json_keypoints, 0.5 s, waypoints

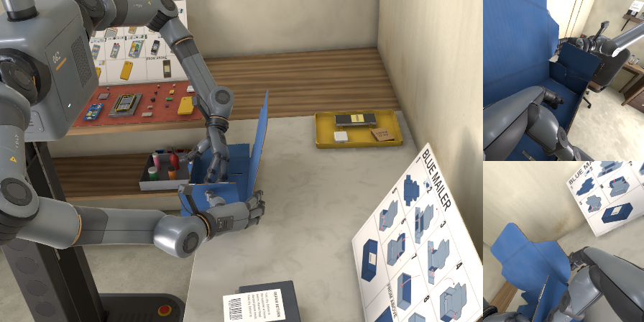R 480 -120 919, -10 96 -25, 98 5 -18, 96, tips 18 -12 122, 29 106 123, 6 107 125, -18 107 121. L 350 77 852, -65 -45 -61, -68 71 19, 96, tips 17 20 117, 29 -106 123, 6 -107 124, -18 -107 121. Base. Camera 660 -1117 1686, -13 82 -55, 99 9 -10
{"right": {"points": [491.4, -235.1, 949.5, 423.0, -122.3, 929.9, 536.9, -116.7, 908.6], "thumb": [17.7, -12.4, 122.0], "index": [29.1, 106.2, 123.2], "middle": [5.6, 106.9, 124.7], "ring": [-18.0, 107.2, 121.4]}, "left": {"points": [428.1, 131.8, 925.2, 310.9, 118.5, 863.1, 389.5, 36.1, 840.8], "thumb": [17.4, 19.9, 117.4], "index": [29.1, -106.0, 123.5], "middle": [5.6, -106.9, 124.3], "ring": [-18.0, -107.2, 120.8]}, "base": [0.0, 0.0, 0.000]}

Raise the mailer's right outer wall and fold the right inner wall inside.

{"right": {"points": [438.9, -225.1, 953.9, 388.9, -103.2, 934.1, 502.5, -115.0, 914.0], "thumb": [18.1, -12.6, 122.0], "index": [29.5, 106.4, 123.3], "middle": [5.6, 107.0, 124.7], "ring": [-18.2, 107.2, 121.5]}, "left": {"points": [430.6, 133.5, 917.3, 312.0, 121.9, 858.2, 387.8, 38.9, 834.1], "thumb": [12.3, 16.3, 118.4], "index": [29.2, -105.8, 123.6], "middle": [5.6, -106.8, 124.7], "ring": [-17.1, -101.6, 122.7]}, "base": [0.2, 0.0, 0.000]}
